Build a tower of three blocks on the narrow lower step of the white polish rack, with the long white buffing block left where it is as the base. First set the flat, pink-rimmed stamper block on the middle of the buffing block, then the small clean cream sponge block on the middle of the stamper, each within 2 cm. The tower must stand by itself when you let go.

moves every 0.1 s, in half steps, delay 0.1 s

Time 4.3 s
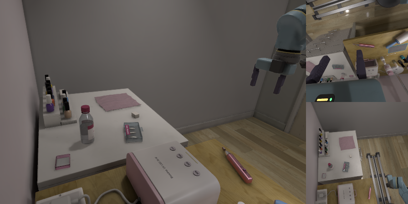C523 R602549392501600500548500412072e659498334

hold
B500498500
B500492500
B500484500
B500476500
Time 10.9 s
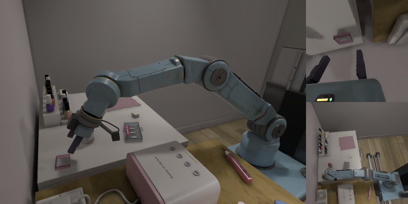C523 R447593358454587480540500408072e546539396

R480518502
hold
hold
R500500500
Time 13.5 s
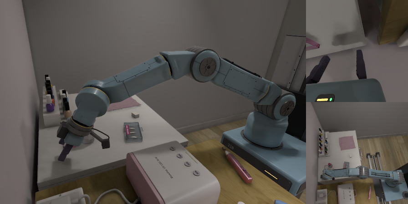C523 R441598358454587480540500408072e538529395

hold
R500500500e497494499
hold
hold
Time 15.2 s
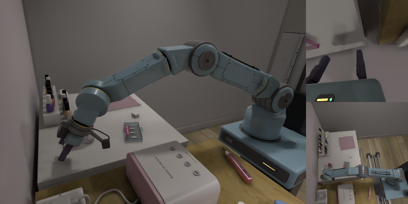C523 R442598357454587480540500408072e536525396

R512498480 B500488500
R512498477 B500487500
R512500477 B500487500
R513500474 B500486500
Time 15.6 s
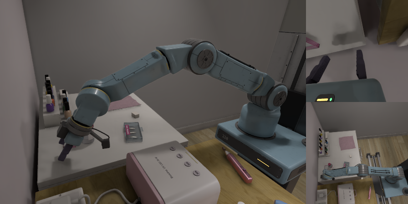C523 R441598358454587480540500408072e535524398

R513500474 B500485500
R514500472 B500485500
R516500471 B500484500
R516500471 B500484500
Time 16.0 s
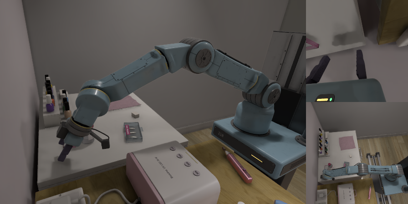C523 R441598357454587480540500408072e534524399

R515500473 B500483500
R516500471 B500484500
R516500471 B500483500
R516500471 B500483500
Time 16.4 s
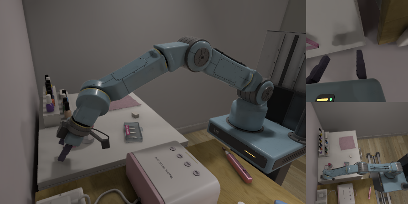C523 R441598357454587480540500408072e533523402

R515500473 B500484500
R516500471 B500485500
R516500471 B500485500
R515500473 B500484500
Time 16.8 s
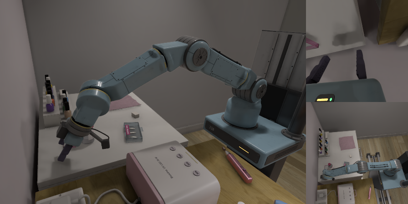C523 R442598357454587480540500408072e532524404

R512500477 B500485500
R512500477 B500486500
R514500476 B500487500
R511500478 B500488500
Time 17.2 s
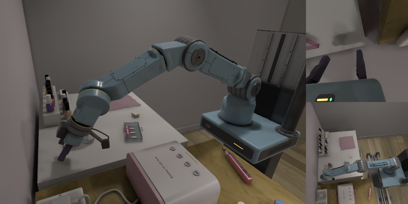C523 R441598358454587480540500408072e531524406

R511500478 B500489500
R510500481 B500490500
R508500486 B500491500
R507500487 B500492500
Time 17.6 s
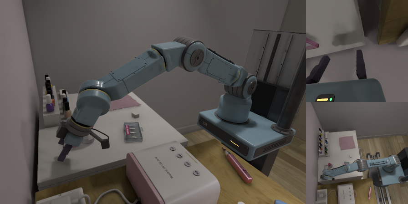C523 R441598358454587480540500408072e530524407

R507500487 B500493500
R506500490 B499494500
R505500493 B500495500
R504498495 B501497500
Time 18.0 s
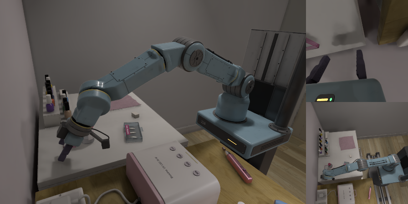C523 R441598358454586480540500408072e529525409

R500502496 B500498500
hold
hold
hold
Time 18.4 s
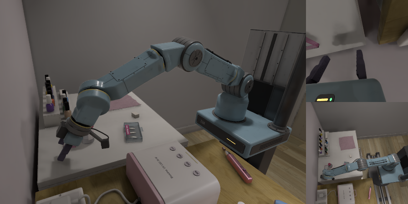C523 R441598358454587480540500408072e529525409

hold
R499500503501500497500
R495502516503506489500
R491506530507512480500
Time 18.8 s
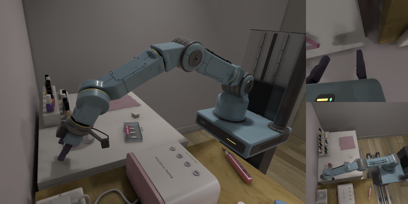C523 R441598358456588481539500408072e529525409

R489508538509514475500
R488506541509514475500
R487506542509512475500
R485508543508512477500
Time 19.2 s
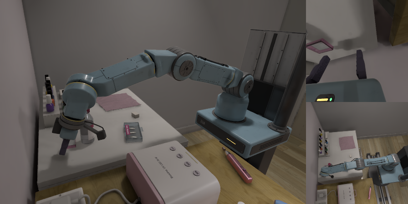C523 R439599367471595491529499404072e524534411

R483508544
R483506544
R485502536
R489504525
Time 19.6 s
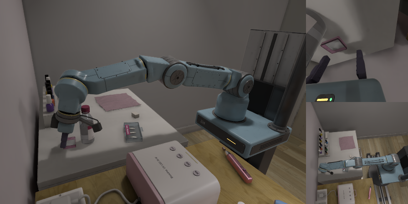C523 R435601376478597494525500403072e519543416

hold
hold
R500500500
hold
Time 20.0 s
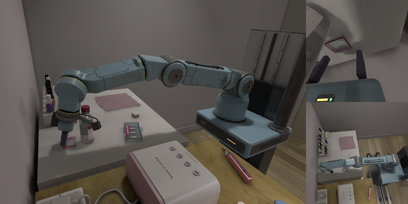C523 R434601378478597494525500403072e518542418

R498502501
R499516503501500497500
R499530503
R499530503
R500524500500500500491
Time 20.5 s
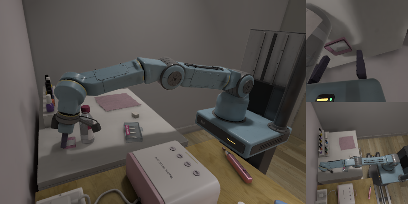C523 R434604379479598495525500403072e517545418

R503512489
R508504477500496500500
R512500464499494503500
R512500452499492507500
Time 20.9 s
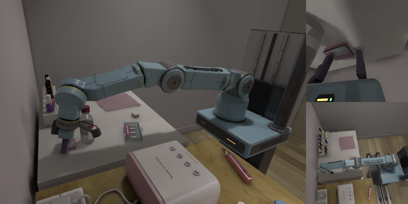C523 R434607377479598494526500404063e517548417

R514500447497492511500
R514498447495496512500
R515498448494498517500
R512498452492500523500
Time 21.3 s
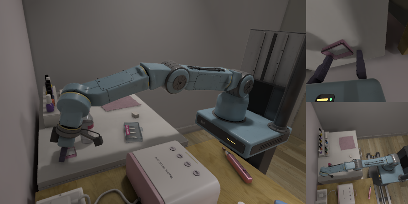C523 R437607366473596491531500405063e521546411

R514496463492500523500
R510500476495500519500
R507498487495500512500
R502498495
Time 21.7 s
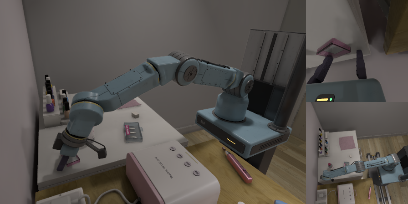C523 R440607357458589486531500405063e527536406

hold
hold
R512502505502486499509
R525502511503472498500
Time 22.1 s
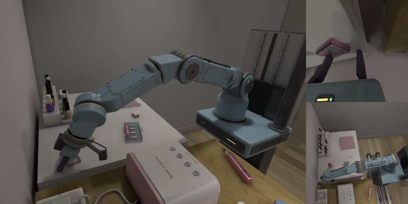C523 R440607357456589485531500405063e528534406

R528498514502466499500
R528500514501466497500
R527502515503468496500
R521500513502472499500
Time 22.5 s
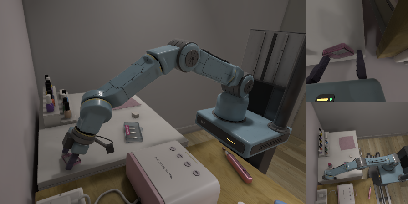C523 R446607359462589477553500415072e526526413

R512500509502484499500
hold
hold
R500500500500500500486
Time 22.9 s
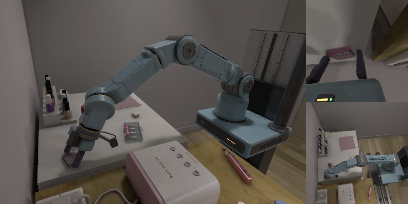C523 R449607361466590473563501423072e525523417

hold
hold
hold
R500500500500500500493
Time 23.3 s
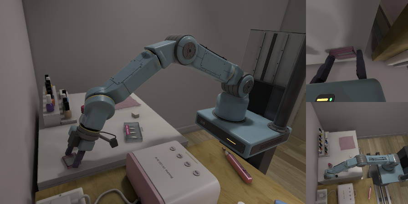C523 R449607361466590473563501423058e525523417

hold
hold
R500500500500500500496
hold
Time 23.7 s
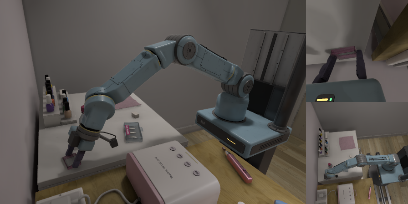C523 R449607361466590473563501423053e525523417

hold
R500496500
R500478500
R499454498500504500500
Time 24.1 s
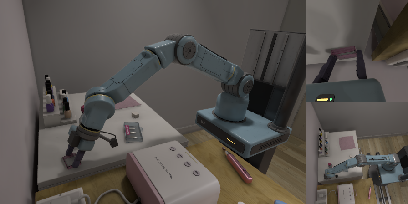C523 R449607361466590473563501423053e525522417

R499428498500510500500
R500412500500516500500
R500402504500518500500
R499404507500518500500
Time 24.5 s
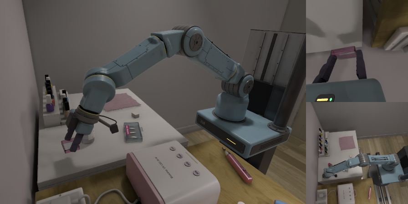C523 R449590361464590476556501417053e529515417

R496412514500518500500
R495420516500516500500
R496442518500512500500
R495464516500508500500
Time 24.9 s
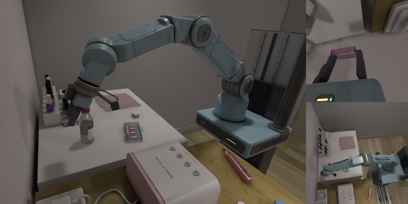C523 R448571364461590481545501411053e535507417

R499482510
hold
hold
hold
B500497500
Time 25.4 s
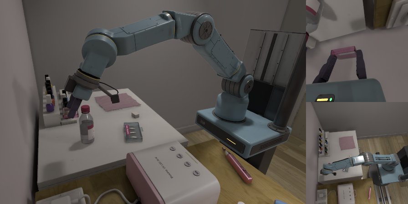C523 R448568366460590482543501410053e536505418

B499487500
R498500501 B499473500
B500460500
B500451500
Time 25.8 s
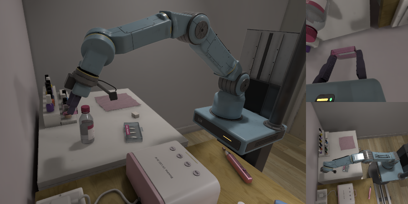C523 R444568373460590482543501410053e533505423

B500445500
B500443500
B500445500
B500452500
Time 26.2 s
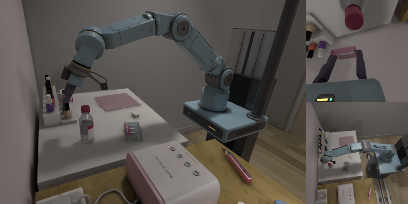C523 R432568395460590482543501410053e522505443

B500461500
B500474500
B500488500
hold
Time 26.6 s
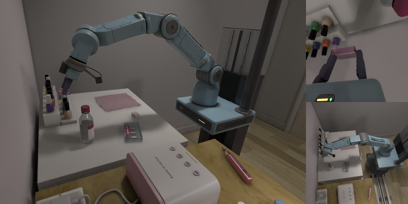C523 R425568408460590482543501410053e514505459

hold
hold
hold
hold
R490500524
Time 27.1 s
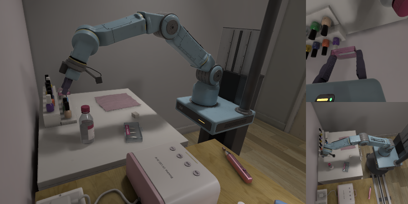C523 R425568408460590482543501410053e514505459

R478502551
R468504575
R463504587500498500500
R461506595
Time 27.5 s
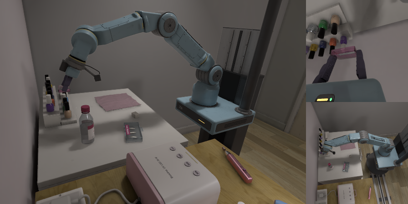C523 R420569420460590482543501410053e510503468

R460508593500498500500
R460510593
R457510595498498501500
R457512592
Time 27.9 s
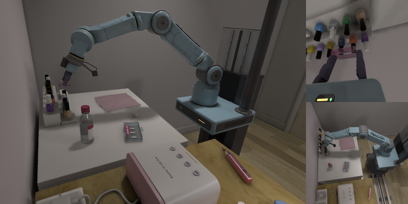C523 R412570439461590481544501410053e506503478

R457516592500498500500
R459520591500498500500
R458522590500498500500
R455528589500498500500
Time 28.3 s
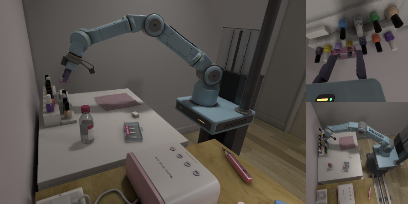C523 R403573459461590480546500411053e499507490

R454534583
R457546574500498500500
R461552561
R470548537
